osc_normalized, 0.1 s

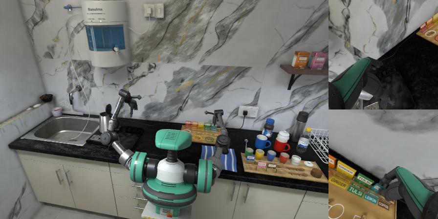R 824 -285 76, 10 1 -99, 99 -5 10, 3, tips 15 37 124, 24 55 126, 7 55 126, -10 42 58, -22 41 52. L 491 365 308, 0 0 -100, -100 0 0, 96, tips 15 12 123, 21 -106 124, 4 -106 125, -13 -107 122, -28 -104 102. Base. Camera -797 -144 1010, 88 18 -45, 20 -98 -1

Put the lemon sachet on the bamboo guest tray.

[0.000, 0.000, 0.000, 0.000, 0.000, 0.000, 0.87, 0.000, -0.006, 0.001, 0.000, 0.000, 0.000, 0.000, 0.008, 0.001, 0.000, 0.000, 0.000, 0.000, 0.000, 0.000, 0.000, 0.000, 0.000, 0.000, 0.000, 0.000, -1.00, 0.000, 0.000, 0.000, 0.000, 0.000, 0.000, 0.000, 0.000, 0.000, 0.000, 0.000, 0.000, 0.000, 0.000, 0.000, 0.000, 0.000, 0.000]
